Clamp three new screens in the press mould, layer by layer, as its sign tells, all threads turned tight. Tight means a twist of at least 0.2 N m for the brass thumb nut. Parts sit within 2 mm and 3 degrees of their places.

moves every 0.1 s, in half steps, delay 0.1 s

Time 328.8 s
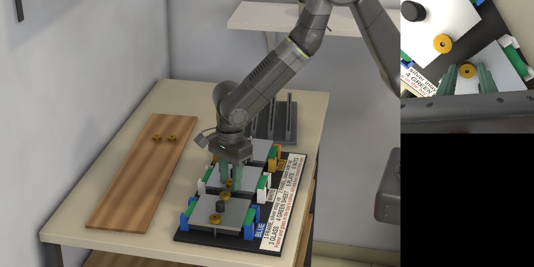C528 R516720605500600500426500568034e572588598

R503498500500390500500
R501498502500390500500
R501500502500390500500
R503500500500390500500
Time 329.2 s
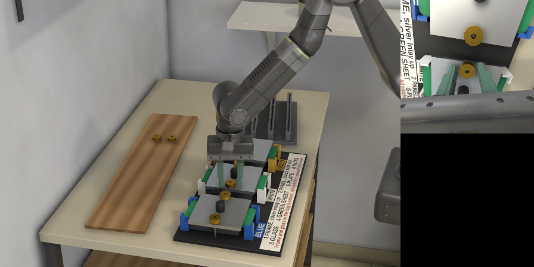C528 R516720605500600500400500491034e572588598

R503498500500390500500
R503498500500390500500
R503498500500390500500
R501498502500390500500
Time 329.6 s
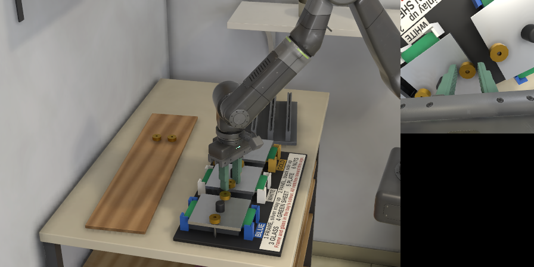C528 R516720605500600500439500420034e572588598

R501498502500390500500
R503498500500390500500
R503498500500388500500
R503498500500388500500
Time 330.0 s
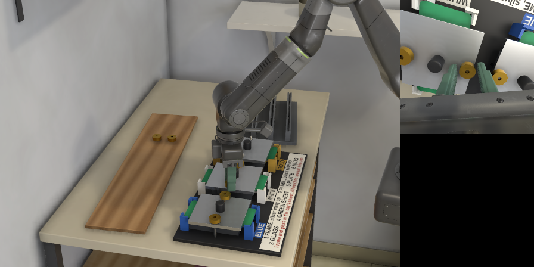C528 R516720605500600500518500402034e572588598

R503498500500390500500
R503498500500390500500
R501498502500390500500
R501498502500390500500
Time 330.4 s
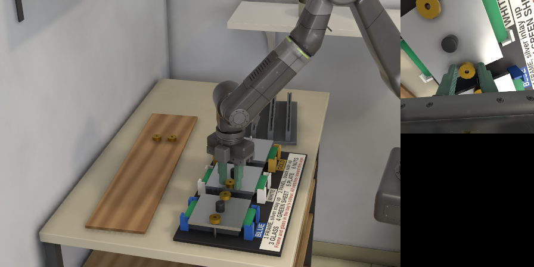C528 R516720605500600500585500448034e572588598

R503500500500390500500
R503500500500390500500
R503498500500390500500
R501498502500390500500
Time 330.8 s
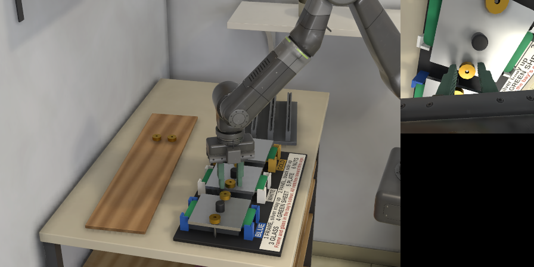C528 R516720605500600500596500528034e572588598

R503498500498390501500
R504498502498390501500
R504498502500390500500
R501498502500398500466
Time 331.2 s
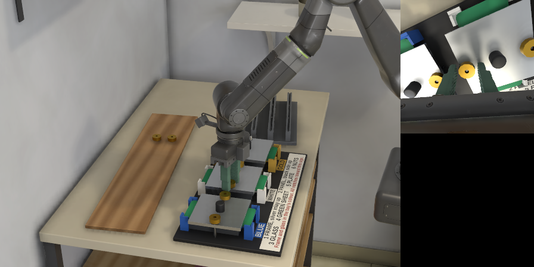C528 R516720605500600500544500590034e572588598

R500498500500436500500
hold
hold
R504498502
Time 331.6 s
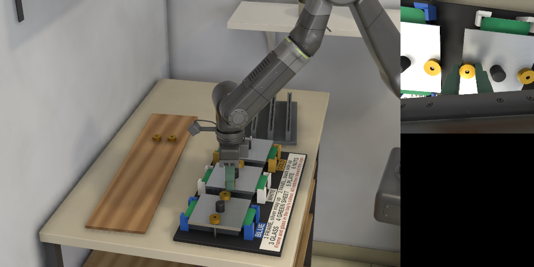C528 R516720605500600500507500600024e572588598

hold
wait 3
R504498502500546500500
R504498502500590500500
R504498502500608500500
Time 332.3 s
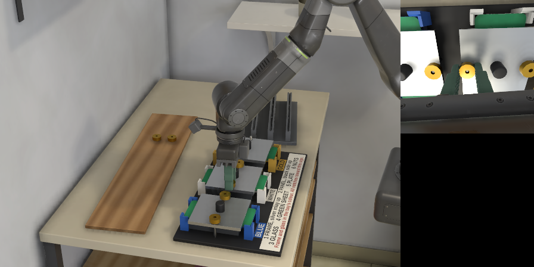C528 R516720605500600500529500596024e572588598

R504498502500610500500
R504498502500610500500
R503498500500610500500
R503498500500610500500
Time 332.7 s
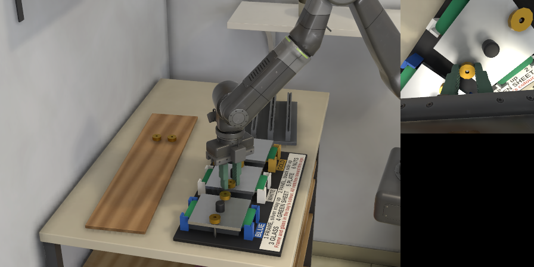C528 R516720605500600500590500544024e572588598

R503498500500608500500
R503498500500608500500
R503498500500608500500
R503498500500608500500
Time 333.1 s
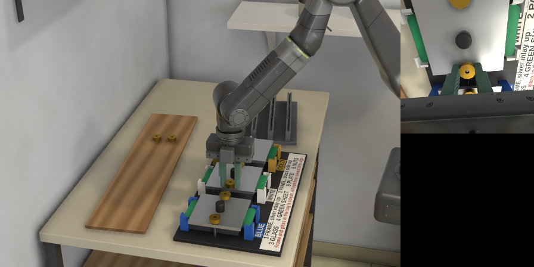C528 R516720605500600500593500464024e572588598

R503498500500608500500
R503498500500608500500
R503498500500608500500
R503498500500608500500
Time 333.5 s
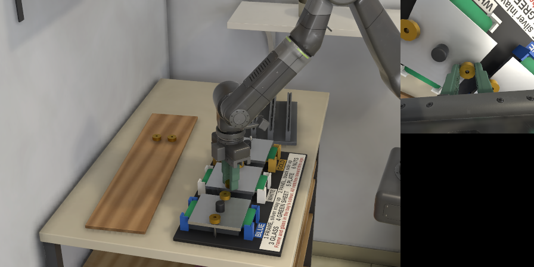C528 R516720605500600500538500408024e572588598

R503498500500608500500
R501498502500608500500
R501498502500608500500
R501498502498610501500
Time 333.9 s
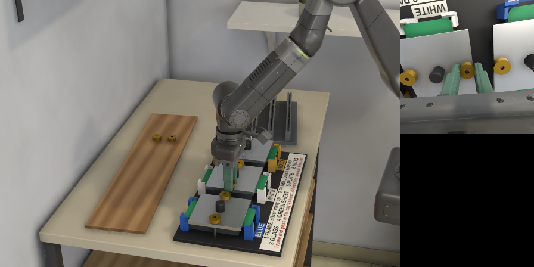C528 R516720605500600500460500408024e572588598

R504498502498610501500
R504498502500610500500
R504498502500604500500
R504498502500568500500
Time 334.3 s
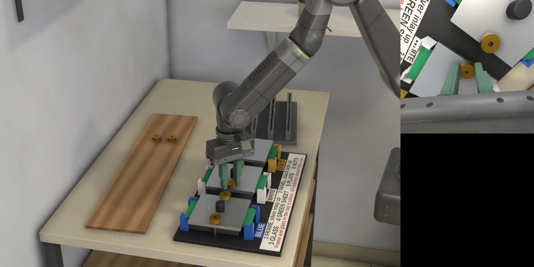C528 R516720605500600500406500465025e572588598

hold
R504498502500506500500
hold
R504498502500502500510
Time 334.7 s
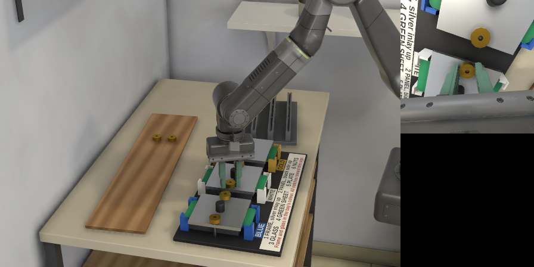C528 R516720605500600500401500484026e572588598

R504498502500502500508
hold
R501498502
R500500500500492500500
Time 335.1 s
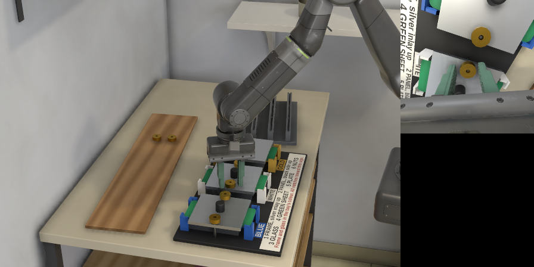C528 R516720605500600500401500485036e572588598

R501500502500454500500
R503498500500416500500
R503498500500398500500
R503498500500394500500
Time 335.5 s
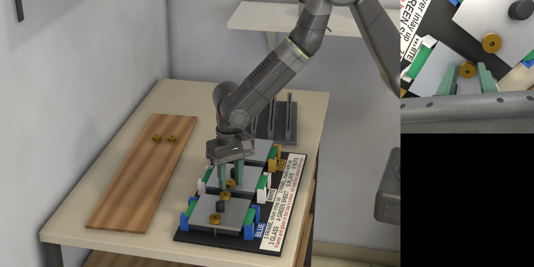C528 R516720605500600500416500446034e572588598

R503498500500394500500
R503498500500396500500
R503498500500396500500
R501498502500394500500
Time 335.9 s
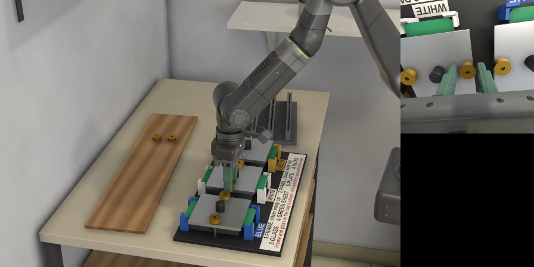C528 R516720605500600500480500402034e572588598

R501498502500394500500
R503498500500394500500
R503498500500394500500
R503498500500396500500
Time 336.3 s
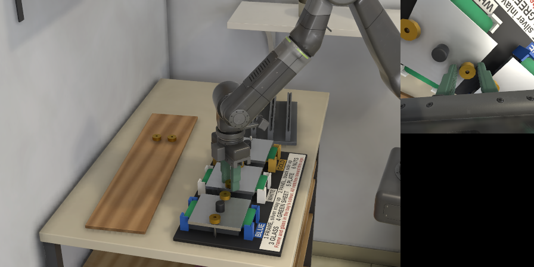C528 R516720605500600500557500418034e572588598

R501498502500396500500
R503496500500400500504
R503484500500432500500
R503468503498464501500
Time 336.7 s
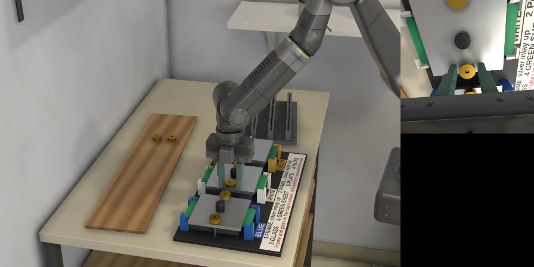C528 R516720605500600500597500477034e572588598

R507460515498474501500
R510460531500470500500
R514474551500468500500
R519488565500466500500
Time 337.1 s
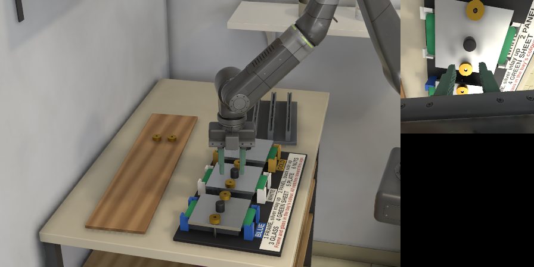C528 R517712610500600500600500500038e577584601

R522496573500466500500
R521498571500466500500
R516506560500466500500
R513516544501466502500
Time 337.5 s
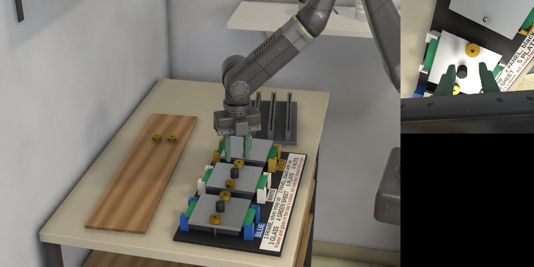C528 R521712625500600499597500526038e579582608

R509528523503472500500
R506534508502478499500
R501532502500488500500
R500522500500496500462
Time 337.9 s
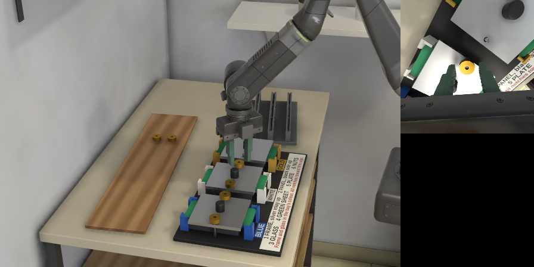C528 R523718629501600500590499544038e576585611

R502510499500500500500
hold
R503498500
hold
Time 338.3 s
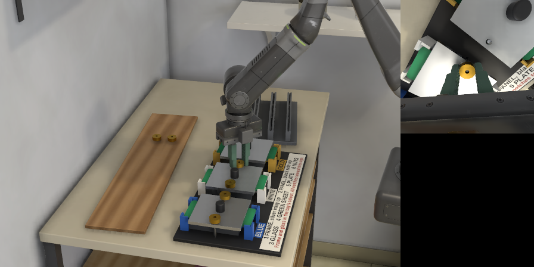C528 R523720629501600500589499545024e573587612

hold
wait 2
R503498500501546502500
R503498500501590502500
R503498500500604500500
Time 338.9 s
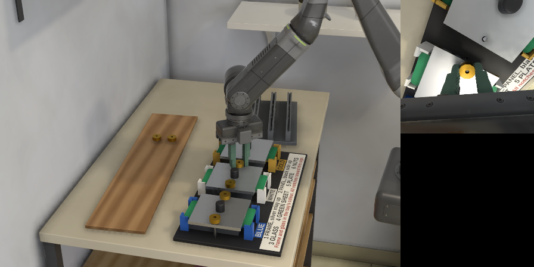C528 R523720629500600500597500523024e574586611

R503498500498604501500
R503498500498606501500
R503498500500606500500
R503498500500606500500
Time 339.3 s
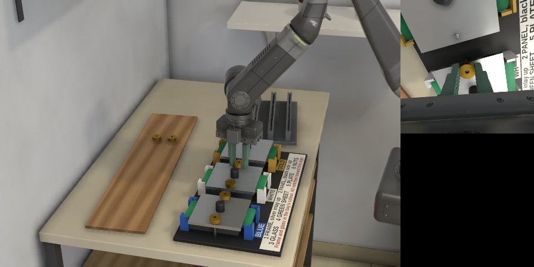C528 R523720629500600500585500447024e574586612

R503498500500606500500
R503498500500606500500
R503498500500606500500
R503498500500606500500
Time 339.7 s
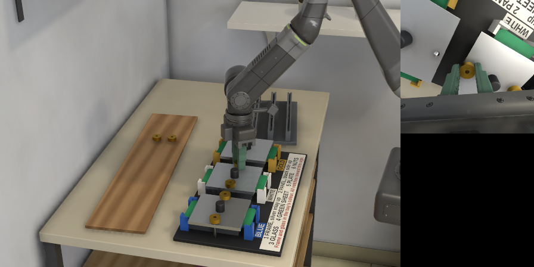C528 R523720629500600500522500402024e574586611

R503498500500606500500
R503498500500608500500
R503498500500608500500
R503498500500606500500
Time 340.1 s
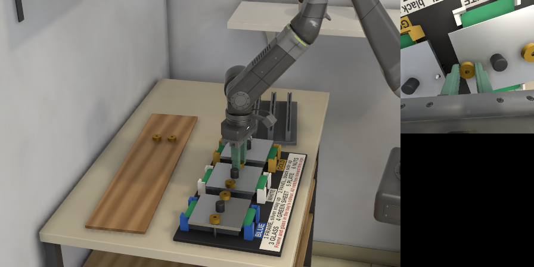C528 R523721629500600500445500416024e574586611

R503498500500606500500
R503498500500606500500
R503498500500606500500
R503498500500608500500
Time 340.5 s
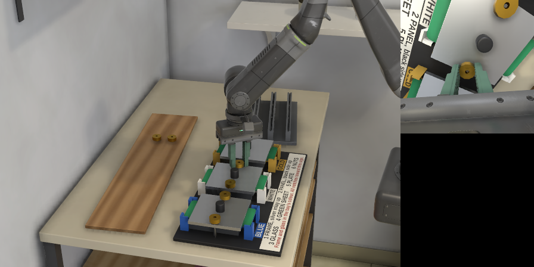C528 R523721629500600500402500480024e574587611

R502498499500600500500
R502498499500562500500
R503498500500524500500
hold
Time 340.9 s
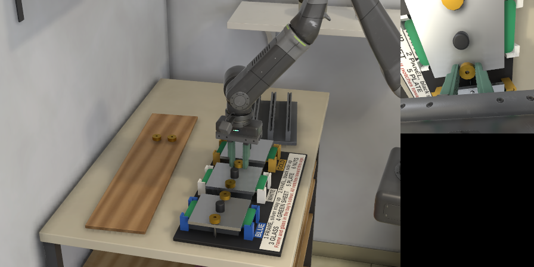C528 R523721629500600500406500535025e573587611

hold
R503498500500504500510
R503498500500504500509
hold
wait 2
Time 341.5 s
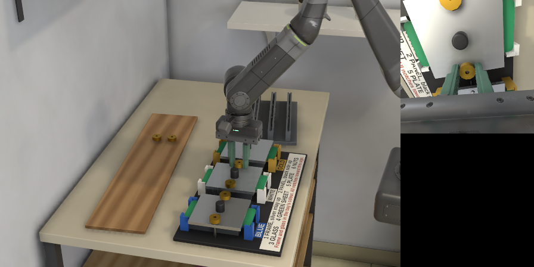C528 R523721629500600500407500536025e574587611

hold
R501498502500494500500
R501498502500458500500
R501498502500420500500
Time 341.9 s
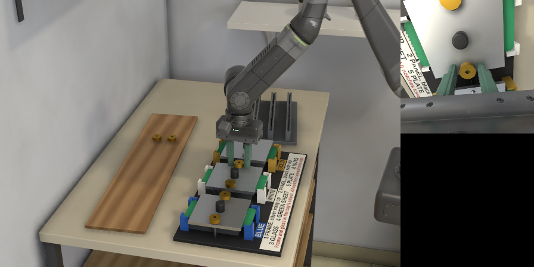C528 R523720629501600500406500535034e574587611

R502498499498404501500
R502498499498402501500
R503498500500402500500
R501500502500400500500
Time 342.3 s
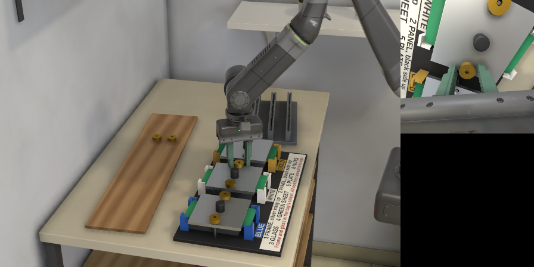C528 R523720629500600500405500470034e574586612

R501500502500400500500
R503496500501408502500
R503484500501440502500
R500474503500472500508
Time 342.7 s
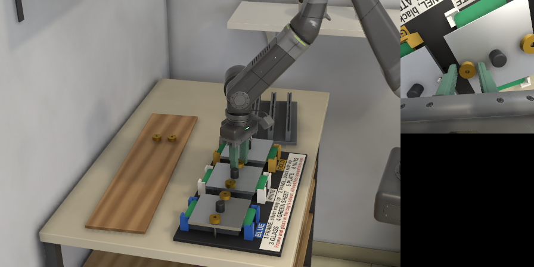C528 R523720629500600500449500414034e574586611

R489466515500482500500
R478464529500480500500
R462478551500478500500
R448496565500476500500
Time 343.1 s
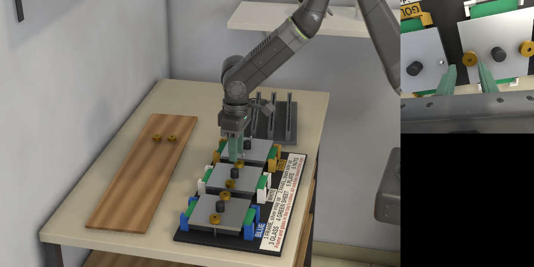C528 R520714633500600500467500406042e577584613

R440506574500474500500
R438508576500474500500
R438510579500474500500
R438510579500474500500
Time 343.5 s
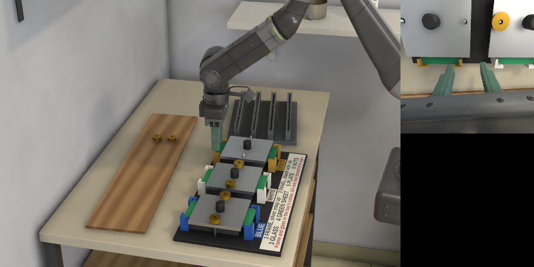C528 R507714648500600500485500401042e569591621

R437510577501474502500
R438508576501474502500
R438508576501474502500
R438510576501474502500
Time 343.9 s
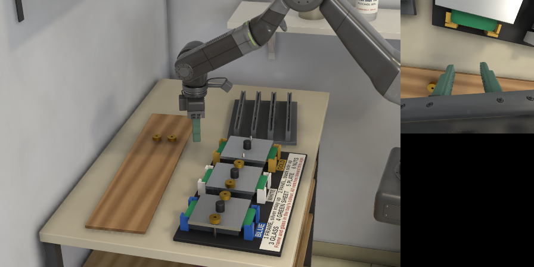C528 R493717665500600500506500400042e559603631

R441510573500474500500
R446508569500476500500
R459504551501482502500
R475502532501490502500
